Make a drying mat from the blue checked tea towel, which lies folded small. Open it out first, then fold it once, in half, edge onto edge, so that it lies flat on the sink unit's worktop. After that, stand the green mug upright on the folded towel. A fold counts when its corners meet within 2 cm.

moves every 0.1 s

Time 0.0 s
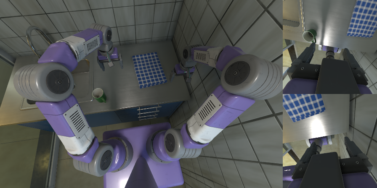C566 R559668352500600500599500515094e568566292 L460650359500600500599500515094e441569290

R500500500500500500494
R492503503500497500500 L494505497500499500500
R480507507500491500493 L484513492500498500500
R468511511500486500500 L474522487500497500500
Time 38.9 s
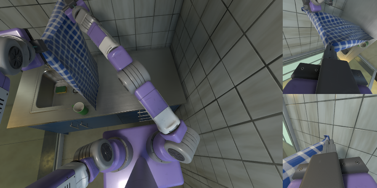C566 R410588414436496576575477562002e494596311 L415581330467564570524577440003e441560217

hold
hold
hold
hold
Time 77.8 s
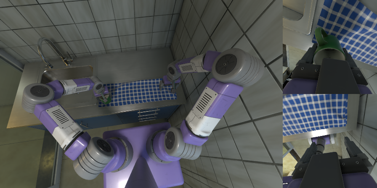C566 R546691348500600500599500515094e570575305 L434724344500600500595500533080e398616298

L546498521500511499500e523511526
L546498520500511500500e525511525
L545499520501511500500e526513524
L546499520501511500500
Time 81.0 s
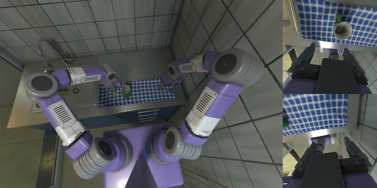C566 R546691348500600500599500515094e570575305 L456698345500600501600500507094e407603301

L469480465e479474461
L470480467
L475484472
L482488480
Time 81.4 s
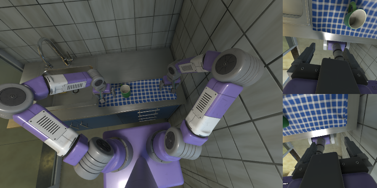C566 R546691348500600500599500515094e570575306 L443690331500600501600500507094e400591284

L491494490
L497499497
hold
hold
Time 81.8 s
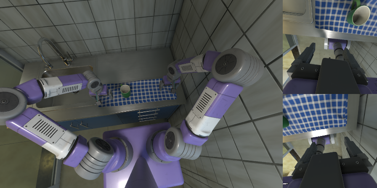C566 R546691348500600500599500515094e569575305 L440689328500600500600500507094e400589280

hold
hold
hold
hold
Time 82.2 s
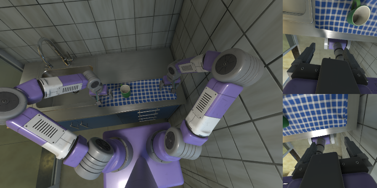C566 R546691348500600500599500515094e569575305 L441689328500600500600500507094e400589280

hold
hold
hold
hold
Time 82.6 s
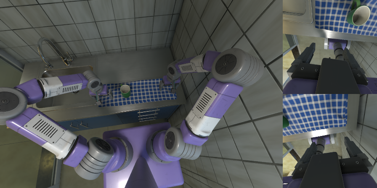C566 R546691348500600500599500515094e569575305 L441689328500600500600500507094e400589280

done
